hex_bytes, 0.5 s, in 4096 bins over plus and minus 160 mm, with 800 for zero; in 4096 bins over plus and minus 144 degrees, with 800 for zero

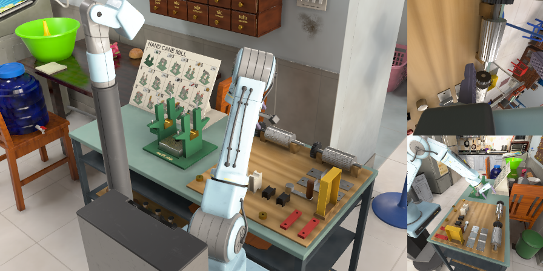R 170 811 1404, 37 82 44, 30 -55 78, 70. Base. Camera 955, -1 52 86, 100 3 0

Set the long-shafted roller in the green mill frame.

4B2760AF98228058D3063800800800
